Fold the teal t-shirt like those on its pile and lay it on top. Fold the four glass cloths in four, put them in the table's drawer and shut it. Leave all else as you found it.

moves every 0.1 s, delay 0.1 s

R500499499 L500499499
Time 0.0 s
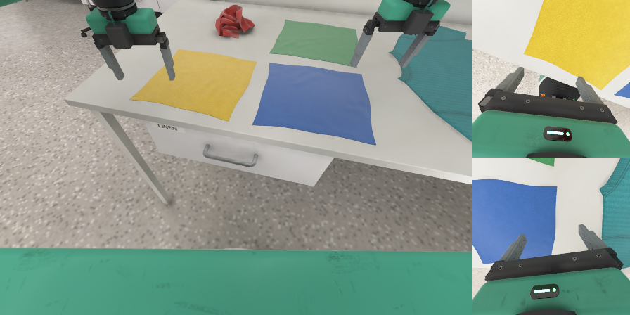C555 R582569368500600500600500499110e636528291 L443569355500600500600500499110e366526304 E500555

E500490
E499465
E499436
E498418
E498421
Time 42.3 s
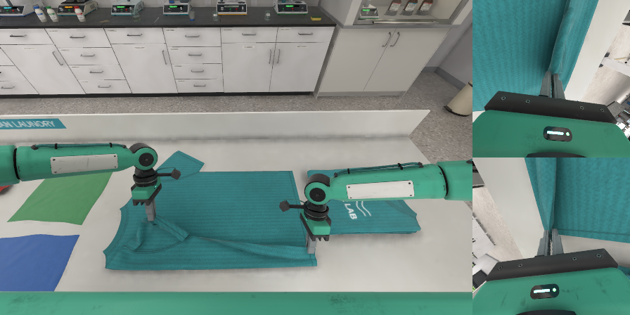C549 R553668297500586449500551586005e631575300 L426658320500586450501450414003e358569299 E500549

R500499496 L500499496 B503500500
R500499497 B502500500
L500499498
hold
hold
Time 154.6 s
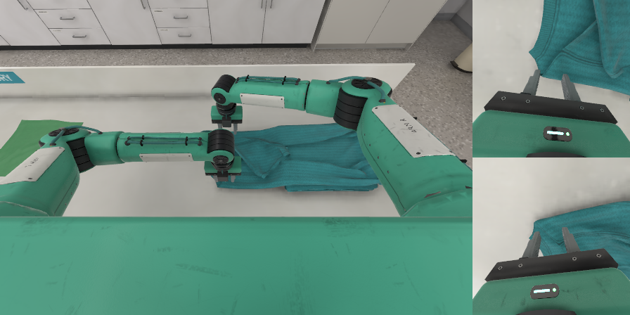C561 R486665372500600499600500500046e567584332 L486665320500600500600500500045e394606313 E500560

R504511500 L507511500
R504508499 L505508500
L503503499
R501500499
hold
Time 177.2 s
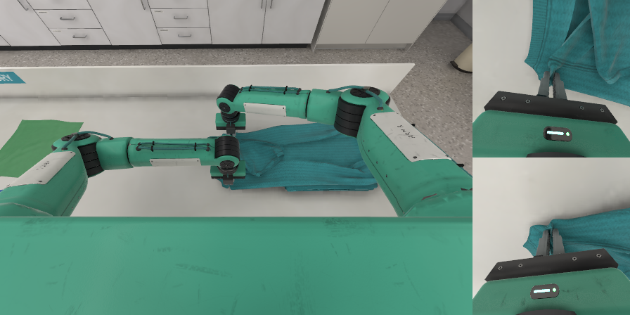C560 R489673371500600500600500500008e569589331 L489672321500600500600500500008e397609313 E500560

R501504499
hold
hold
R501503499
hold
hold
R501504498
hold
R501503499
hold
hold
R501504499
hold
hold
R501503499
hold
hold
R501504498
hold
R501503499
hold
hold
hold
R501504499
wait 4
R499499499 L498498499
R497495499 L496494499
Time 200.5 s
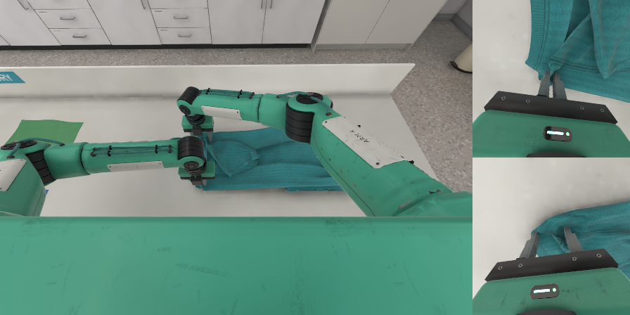C560 R459673369503600500600497501053e538591328 L465671320500600500600500500008e375603302 E500560

hold
hold
R502503499500500500494
R502502499
R502502499500500500493
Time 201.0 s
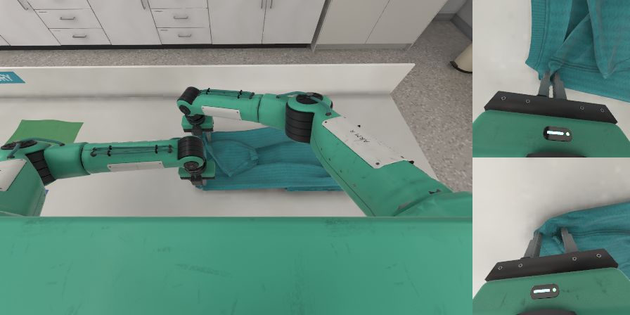C560 R459673369503600500600497501041e538591328 L465671320500600500600500500008e375603302 E500560

hold
R501502499500500500493
hold
R501503498500500500493
R501502498
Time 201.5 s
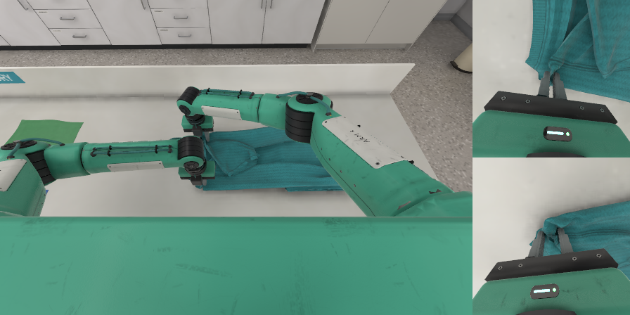C560 R460673369504600501600496501023e538591328 L465671320500600500600500500008e375603302 E500560

R501502499500500501493
hold
R501502499499500500492
hold
R500502499500500500494
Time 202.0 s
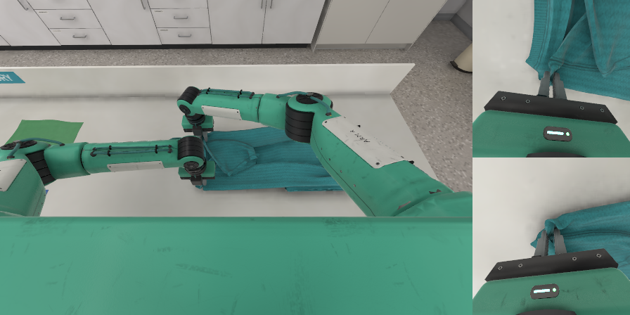C560 R460672369504600500600496501013e538591328 L465671320500600500600500500008e374603302 E500560

hold
hold
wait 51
R502496500 L501494499500500499500
R503488501 L502487498500500498500
R504479502500501499500 L504481498500500497500
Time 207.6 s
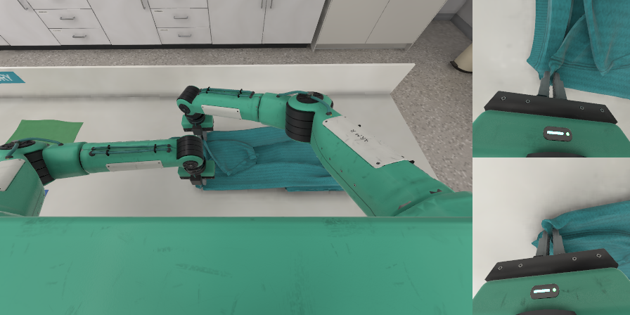C560 R460672369504600500600496501008e538591328 L465670320501600500600499500008e374602302 E500560

R506472502500501498500 L507477498500500496500
R510470501501500497500 L509474499500500495500
R513471500500500495500 L511472499500501494500
R514472500500500494500e504482506 L514472499500500494500
R516473499500500494500e506481506 L515473499500500494500
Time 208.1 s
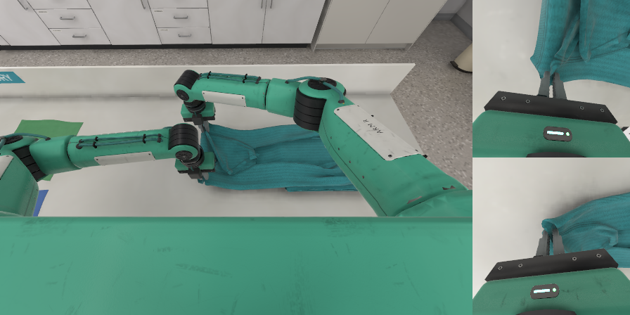C561 R464658370509600500600491500008e542584331 L468657320509600501600491500008e372599302 E500560

R518474499500500495500 L517474498499500495500
R518475499500500496500 L518476499500500496500
R520476499500501496500 L519478499500500496500
R521477499500500496500 L520478499500500496500e510495512
R522479499500500497500 L521479499500500497500e514495514
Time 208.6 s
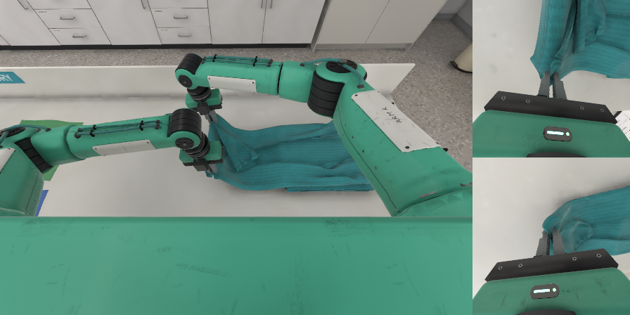C561 R473645370518598500598482500008e549575334 L477644320519598500598481500008e375597307 E500560

R523480499500500497500 L523480499500500497500e517497514
R526481499500500497500 L524482499500500497500
R526482499500500497500 L524483499500500497500
R521487499 L520487498
R515491499500500498500 L514491498500500498500
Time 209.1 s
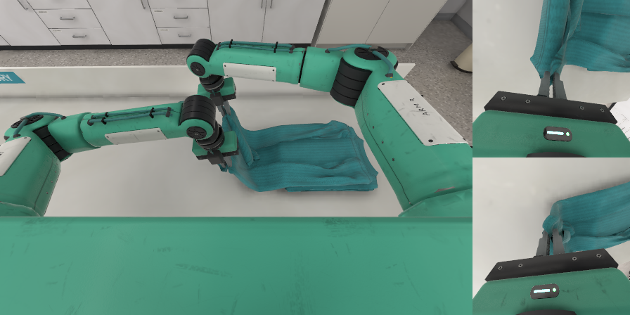C561 R487634370524597501597476500008e560569336 L490633320525597500597475500007e384595314 E500560

R508495499 L508495499
hold
hold
hold
hold
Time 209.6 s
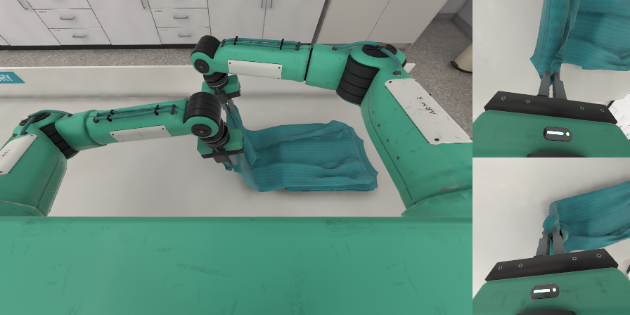C561 R490632370525597501597475500008e563567336 L493631320526597500597474500007e388595316 E500560

hold
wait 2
R504494499500500501500e505496500 L503495499500500502500
R508489499500501503500e512493500 L507490499500500503500
R512484499500501504500 L511485499500500504500
R514481499500500505500 L513482499500500505500
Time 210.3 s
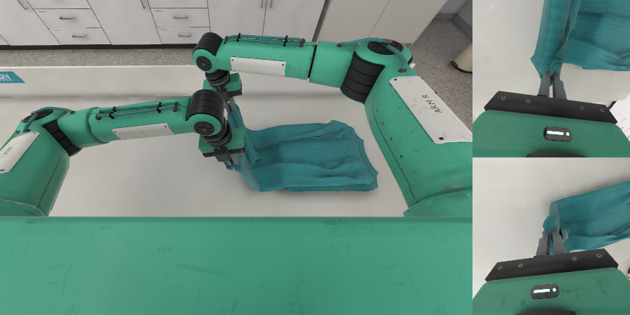C561 R491630370523597500597477500008e566565336 L494629320524597500597476500007e391594318 E500560

R515480499500500505500 L514481499500501506500
R515480499500500505500 L514481498500500506500
R514480499500500505500 L513481499500500506500
R513480499500500505500 L512482499500500505500
R511484499500500504500 L510485499500500504500e518482511
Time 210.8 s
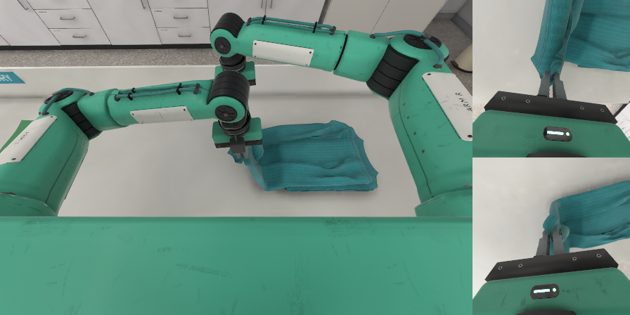C561 R498620370514599500599486500008e578562334 L501619320513599500599487500007e404587327 E500560

R507489499500500503500 L507490499500500503500e511481509
R503494499 L503495499
hold
hold
hold
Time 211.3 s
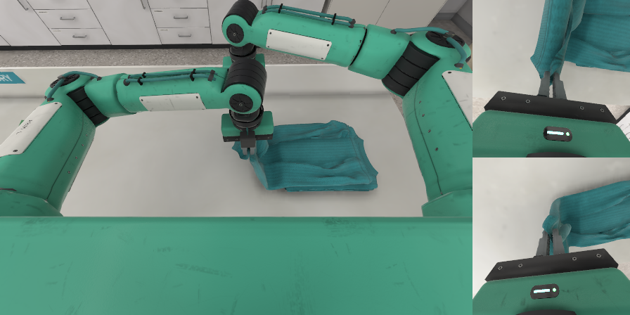C561 R502615370509600500600491500008e583560333 L504615320509600500600491500007e409581330 E500560

hold
hold
hold
B500494500
B500483500
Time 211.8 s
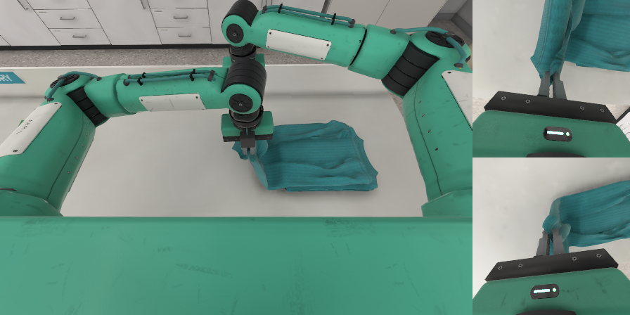C561 R502615370509600500600491500008e583560333 L504615320509600500600491500007e409581330 E500560

B500471500
B500460500
B501450500
B501443500
B500440500
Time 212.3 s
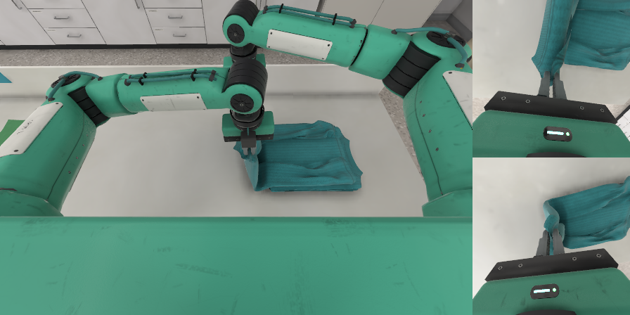C561 R503615370509600500600491500008e585561333 L505615320509600500600491500007e411581331 E500560

B500438500
B500440499
B500445499
B500451500
B500460500
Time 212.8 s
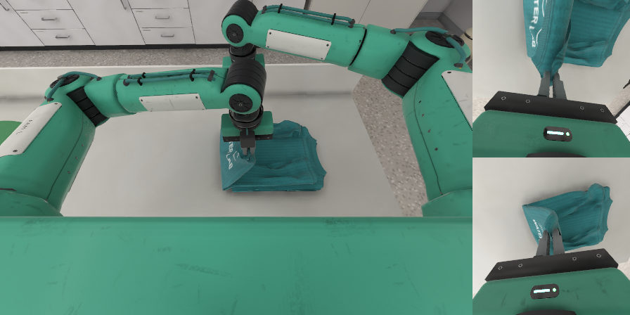C561 R502615370509600500600491500008e582560333 L504615320508600500600492500007e409581330 E500560

B500472500
B500484500
hold
hold
hold
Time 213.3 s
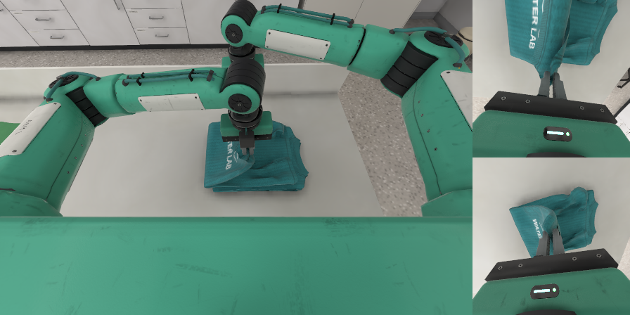C561 R501615370509600500600491500008e582560333 L503615320508600500600492500007e408581330 E500560

hold
hold
L501499499
hold
hold
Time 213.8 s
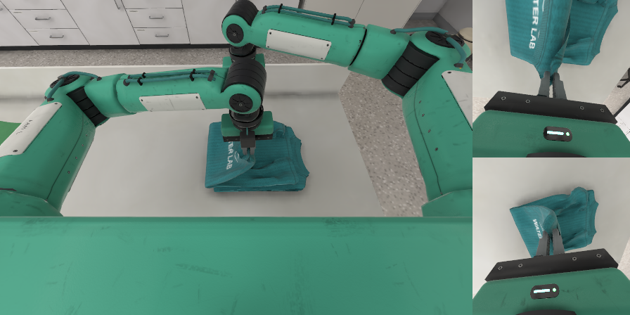C561 R502615370509600500600491500008e583560333 L504615320509600500600491500007e409581330 E500560

hold
hold
hold
R505502499500500501500 L505503499500500501500
R510506500500500502500 L510507499500500502500
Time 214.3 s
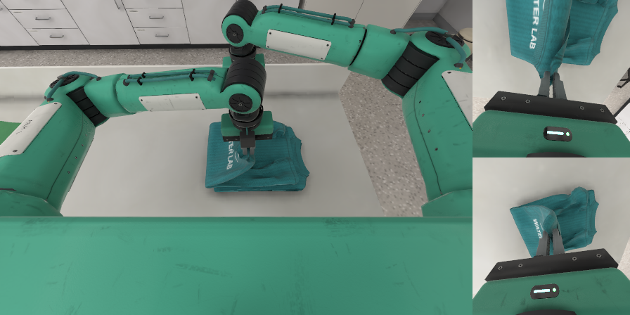C561 R502615370509600500600491500008e583561333 L504615320509600500600491500007e409581330 E500560

R517511500500500504500 L515510499500500504500
R521513501500500505500 L518513500500500505500
R522515501500500505500 L520515500500500504500
R520515500501500504500 L518515500500500504500
R518516499501500504500 L516515499500500504500
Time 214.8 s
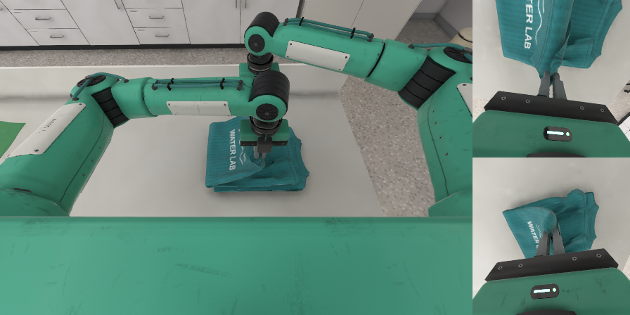C561 R511621371502600500600498500008e594565329 L512622320502600500600498500007e420582332 E500560

R518516499500500505500 L516516499501500504500
R519517500500500505500 L517517499501500504500
R518517500500500504500 L516517499500500504500
R517518499500500504500e515508490 L515518499500500504500
R516518499500500504500 L515518499500500504500
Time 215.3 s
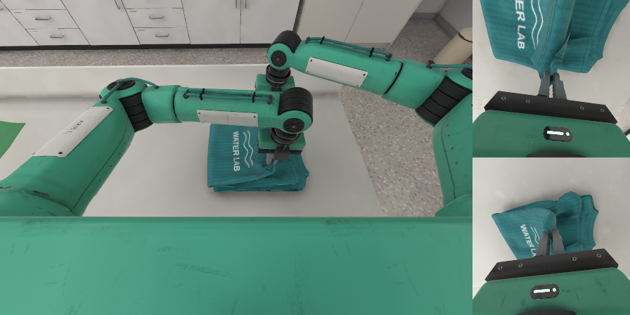C561 R521631371493600500600507500008e605572323 L522631321493600500600507500007e433585332 E500560

R516519498500500503500 L515518498500500503500
R516519499500500503500 L514519498500500503500
R515519499501500504500 L513519499501500503500
R515519499501500504500 L513520499501500504500
R515519499500500504500 L513520499500500504500
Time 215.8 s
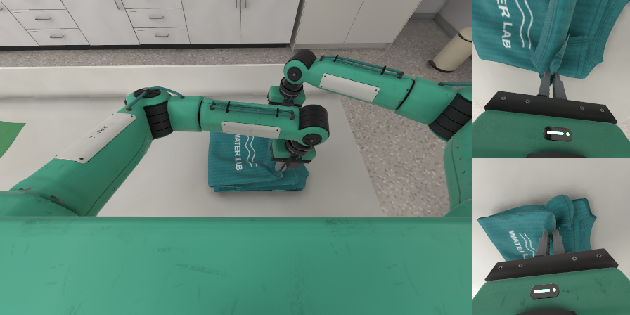C561 R531644371485599500599515500008e614577316 L531644321485599500599515500007e445589330 E500560

R514519499500500504500 L512519499500500504500
R511515499500500504500 L509515499500500503500
R506509499 L505510499e510500498
R503504499 L502504499500500500500
hold
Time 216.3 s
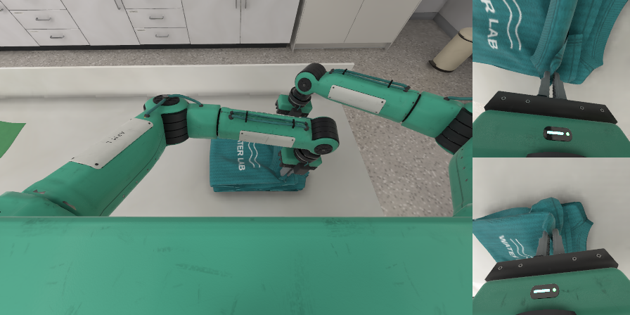C561 R537652371479598500598521501008e618582311 L536652321479598500598521500007e454592327 E500560

hold
hold
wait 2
R498499500 L498499499
hold
R498499499
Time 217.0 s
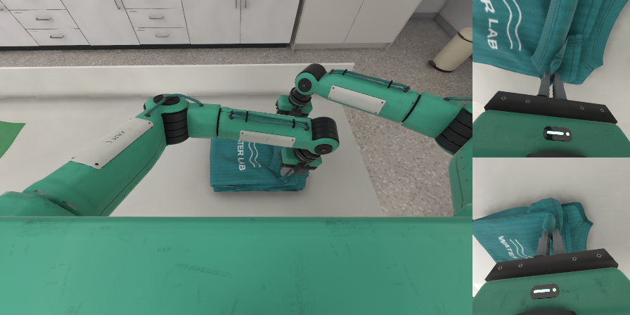C561 R537652371479598500598521500008e619582311 L536652321479598500598521500007e455591327 E500560

hold
L499499498
hold
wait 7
R499499500500500501500 L499501498500500501500
R499501500500500502500 L499502497
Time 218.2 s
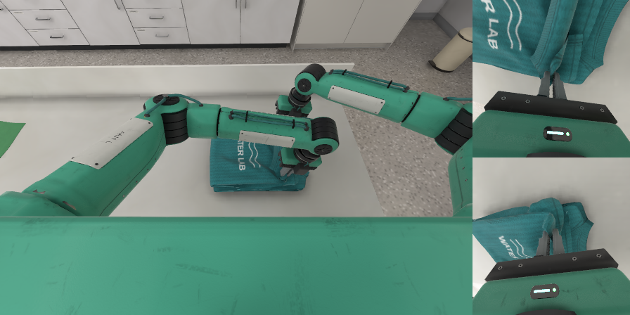C561 R537652371479598500598521500008e619582311 L536652321479598500598521500007e455591327 E500560

R500502500501500502500 L500503495500500502500
R500503501501500502500 L500504494500500502500
L500503495
R499501500500500501500 L499502497500500501500
L499501497
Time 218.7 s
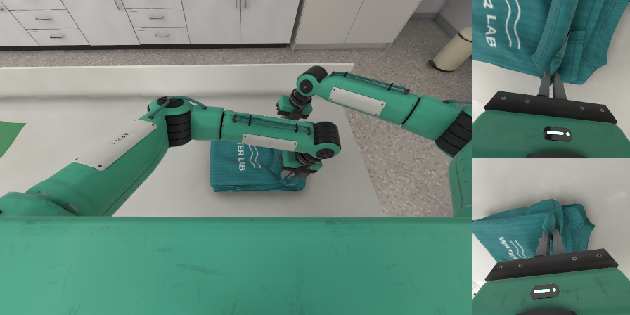C561 R537654372476597500597524501008e619583310 L536654319476597500597524500007e456592326 E500560

hold
hold
hold
R500498501501500499505 L499499499500499499505
R501498501501500498524 L500499499500499498524
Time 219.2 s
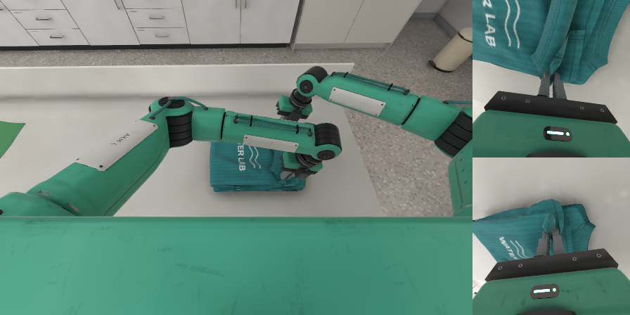C561 R537654372476597500597524501008e619584310 L536654319476597500597524500011e457593326 E500560

R501497500500501496500 L501497499500500497500
R502494499500501495505e496493506 L502494500500500495506
R502489499500500494500e496489507 L503489500500500494500
R502485499500500493500 L503486500500500493500
R501486498500500493500 L501486501500500493500
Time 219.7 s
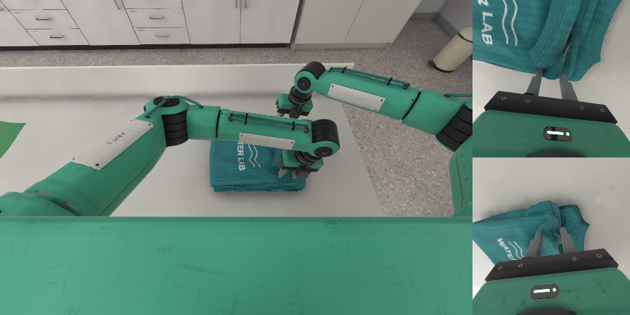C561 R539651372484599500599516500037e618581312 L538651319484599500599516501037e454593327 E500560

R500489498500500494497 L499489502500500494500
R496492499500500495500 L497492502500500495500
R493493499500500496500 L494493503500500496496
R489494498500500496500 L491493504500500497500
R486495497500500496497 L488495505500500497500
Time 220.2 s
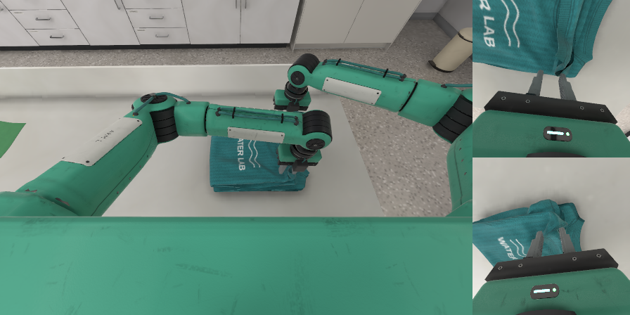C561 R537646372494600500600506500034e615577315 L537647321494600500600506501033e448592328 E500560

R483496497500500497500 L485496506500500496500
R483497498500500497500 L483496507500500497497
R485498498500500497500 L485497506500500498500
R489498498500500498500 L489499503500500498500
R494499499 L494500501
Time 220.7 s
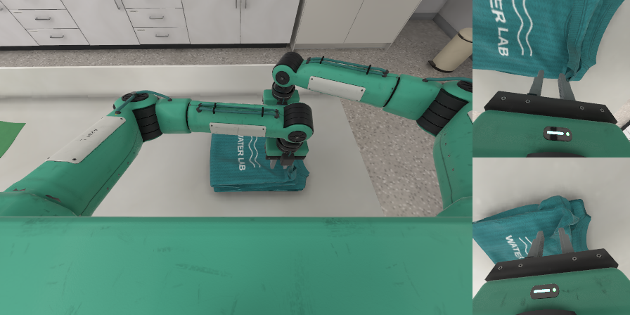C561 R530645371500600500600500500031e608577320 L529645324499600500600501501030e438592329 E500560

R497499499
hold
hold
R493500497500497500494 L496500500500500500495
R487502495500493500485 L493502501501500500486
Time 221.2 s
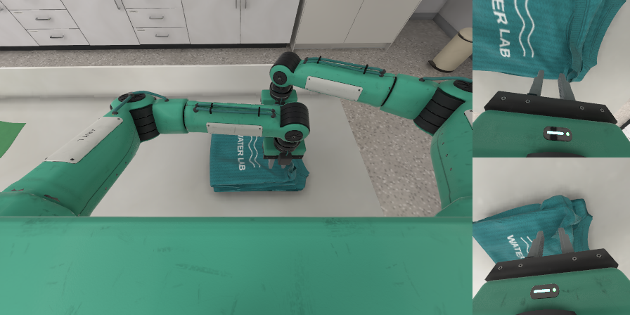C561 R528645371500600500600500500031e607577321 L529645324500600500600500501030e436592329 E500560

R483504493500489500500 L492505501
R483506492500487500493 L492506501500500500492
R486508493500487500500e489501506 L494507501
R490509494500487499492 L497508501500500500493
R494509494500487499500 L498509501e499502499
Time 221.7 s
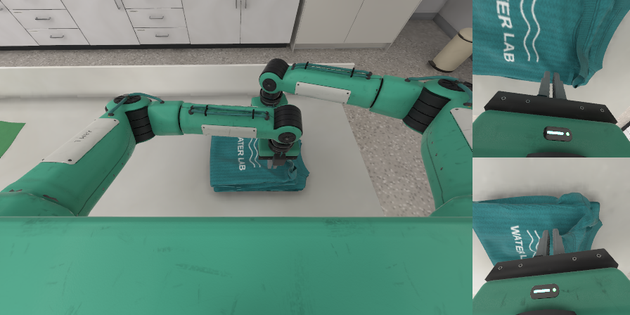C561 R521648368500600500597500523000e602578323 L525648326500600500600500501000e433593329 E500560

R498509495500488500500 L500509500e500501499
R503511496500490501500 L505511499
R508512496500492500500 L510512499
R512509497500494499500 L512508500500500499500
R513504499500497499500 L513503499500500498500
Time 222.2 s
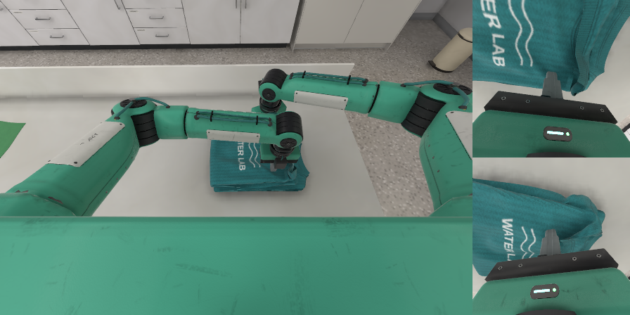C561 R522655366500600500591500541000e602580323 L528655326500600500600500501000e435596328 E500560

R514501499500499498500 L512501499501500498500
R515500499 L512501499501500498500
R516499499500500498500 L512500499500500498500
R517499499500500497500 L512500499500500497500
R517499499500500497500 L512500499500500497500
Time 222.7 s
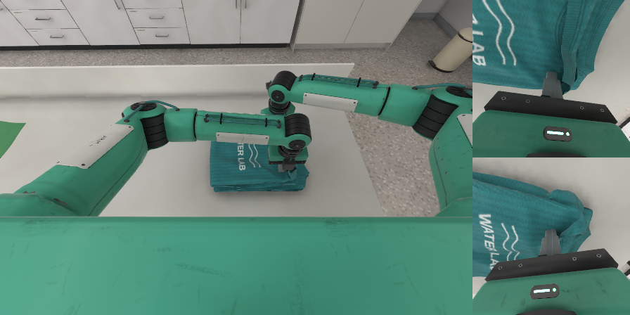C561 R531656366504600500590497543000e607579320 L535656326503600500600497501000e440597327 E500560

R517499499 L512499499500500498500
R517499499500500498500 L513499499500500498500
R517499499501500497500 L514500499501500498500
R517499499 L513499499501500498500
R516499499500500498500e507495497 L513499499500500498500e510498499
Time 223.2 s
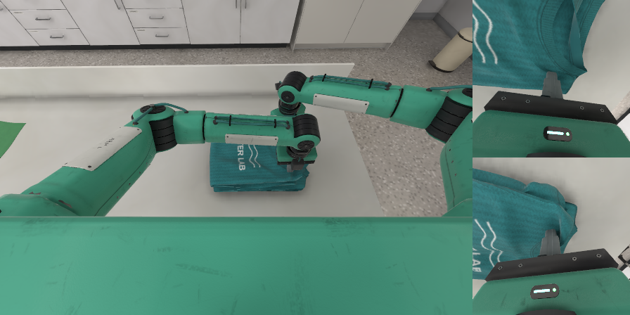C561 R541656366508600501590492543000e612578317 L543656326507600501600493501000e445598326 E500560

R517499499 L514499499500500497500
R517498499500500498500 L514499499
R517499499500500497500 L514499499500500498500
R516499499 L514499499500500498500
R515499499500500498500 L513499500500500498500
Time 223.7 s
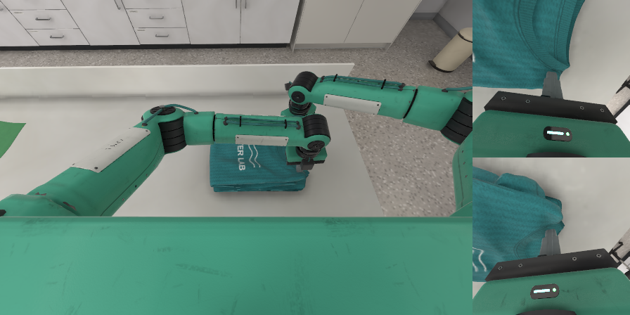C561 R550656366511599501590489543000e617576314 L551656326511599500599489501000e451598325 E500560

R514498499500500497500 L513498499500500497500
R513496499500500497500 L512497499500500497500
R512493499500500497500 L511494499501500496500
R512489500500500496500 L512489499501500496500
R511486501500501496500 L511486499500500496500
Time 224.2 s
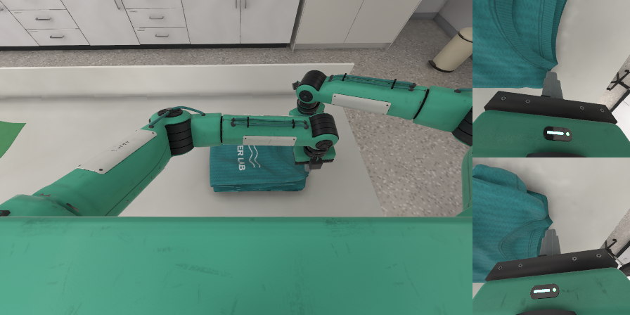C561 R558655366516599500589486543000e621574311 L558655326516599500599484501000e456599323 E500560

R508487501500501497500 L508487500500500497500
R504490500500500498500 L505491500500500498500
R501494500 L502495499
R500498499500500499500
hold
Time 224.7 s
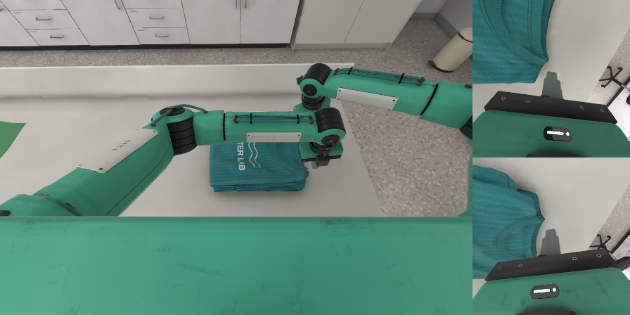C561 R562650367521598500588481543000e622572311 L562650326520598500598480501000e458598323 E500560

hold
R498489498500497502510e502493500 L491489500501502501510e495491506
R497478498500495504509 L482479500501504503509
R496470496499492505500 L474470500501506505500
R496467494498490506503 L468466500501508506503
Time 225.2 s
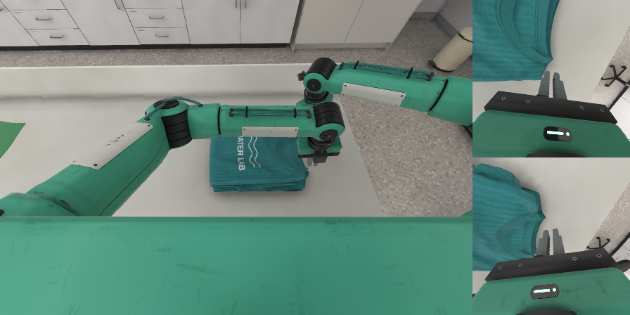C561 R561644366517599501587485547008e624569310 L557644327517599501598483496008e455594326 E500560

R497470493498490506500 L464469500501510506500
R498476493499490505500 L463476499501511506500
R499480491499490504500 L462481499501513504500e473484509
R501482489499490503503 L461483499500515503503
R502484487499489502500 L460484499500516503500
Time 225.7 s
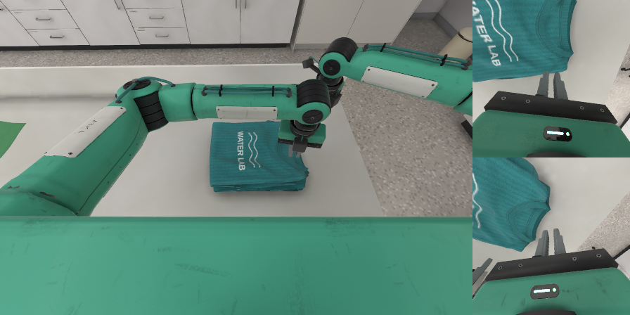C561 R561631363508600501578493563011e630563305 L540631327509600501597492478011e442585332 E500560

R503486485499489502500 L460486499500516503500
R504487483499490502500 L458487499501515503500
R505488483500490502504 L458488498501515502504
R504490482500490502500 L458490499500516502500
R504492481499490502500e509495488 L457493499500516503500
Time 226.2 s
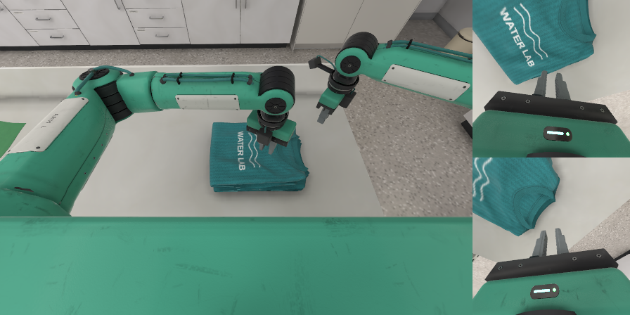C561 R563624355503600501564497577018e636561298 L518624327505600500587496450018e423579333 E500560

R504494482499490502500e509494488 L458495499501515503500
R505496483499489501504 L459497499500515502504
R504498482500489501500 L459498498500516502500
R504499483500490500500 L459499498500516501500e461491489
R504499482500490500500 L459500497500515500500
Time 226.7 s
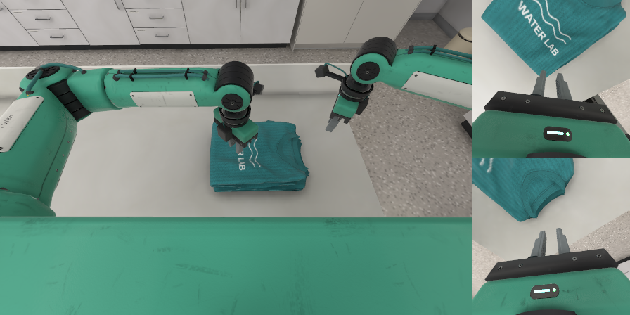C561 R567621345500600501545499589022e642558290 L493621327501600501565500424022e402575330 E500560

R504499482500490500503 L460499497500515500503
R504499483499490500500 L460499496500515501500
R504499483499490500500 L460500496500515501500
R505499482500489500500 L459500496500516500500
R504499481500489500503 L459500495500516500503
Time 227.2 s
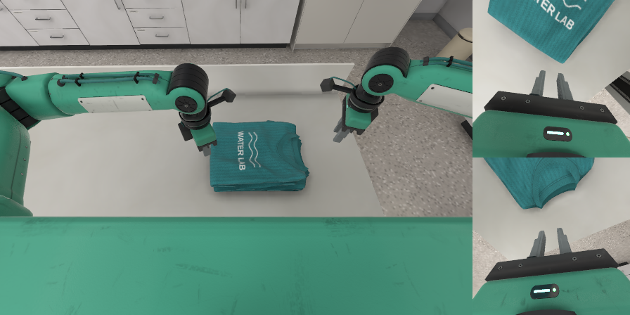C561 R569621337500600500528500596025e646558283 L473621326501600501543500410025e380572320 E500560

R504499481500490499500 L460500494500515500500
R505499481500490499500 L460500494500515501500
R505499481500490500500 L460499494500515501500
R505500482500490500500 L461499494500515500500
R504500485500492500500 L469500495500512500500
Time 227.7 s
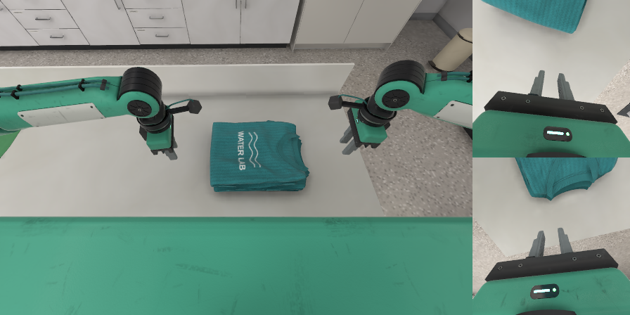C560 R573621326500600501506499600028e650558275 L449622323501600501511500401028e359569304 E500560

R502499489500495500503 L479500497500508501503
R501499495 L490499498500504501500e492495492
R501500499499499500500 L497499499e497496498
L500499500500500500500
L500500499
